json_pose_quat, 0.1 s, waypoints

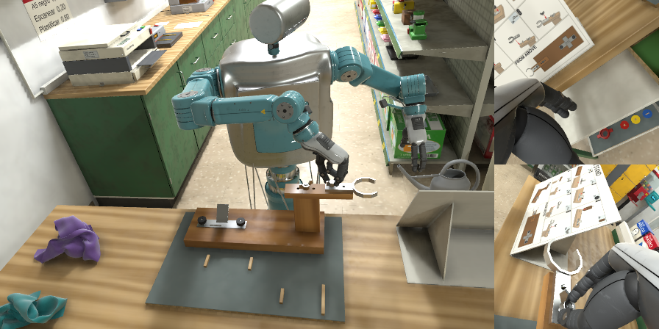R 562 83 214, 0 0 -100, 63 78 0, 4, tips 16 33 124, 16 59 125, 6 45 63. L 330 388 82, -13 0 -99, -99 0 13, 96, tips 15 12 123, 21 -106 124, 4 -106 125. Base. Camera 1286 -91 812, -81 -4 -58, 5 99 -13
{"right": {"position": [0.562, 0.083, 0.214], "rotation": [0.002, 0.333, 0.943, 0.001], "gripper": 0.004, "thumb": [0.016, 0.033, 0.124], "index": [0.016, 0.059, 0.125], "middle": [0.006, 0.045, 0.063]}, "left": {"position": [0.330, 0.388, 0.082], "rotation": [0.047, 0.705, -0.706, -0.043], "gripper": 0.096, "thumb": [0.015, 0.012, 0.123], "index": [0.021, -0.106, 0.124], "middle": [0.004, -0.106, 0.125]}, "base": [0.000, 0.000, 0.000]}

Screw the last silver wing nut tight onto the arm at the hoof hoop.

{"right": {"position": [0.562, 0.082, 0.213], "rotation": [-0.001, 0.414, 0.910, -0.003], "gripper": 0.000, "thumb": [0.016, 0.042, 0.122], "index": [0.018, 0.049, 0.122]}, "base": [0.000, 0.000, 0.001]}
